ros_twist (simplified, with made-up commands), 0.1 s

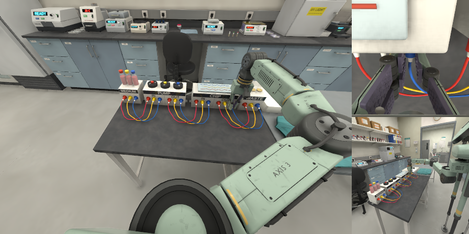R 765 -271 63, -1 0 -100, -1 -100 0, 12. Base. Head 5 47. Camera 235 7 510, 68 6 -73, 9 -100 0

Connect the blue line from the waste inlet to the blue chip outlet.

twist: {linear: {x: 0.043, y: 0.000, z: 0.001}, angular: {x: 0.01, y: -0.07, z: 0.00}}
gripper: {position: 0.000}
cmd_vel: {linear: {x: 0.000, y: 0.000}, angular: {z: 0.00}}
head: {pan: 0.00, tilt: 0.00}
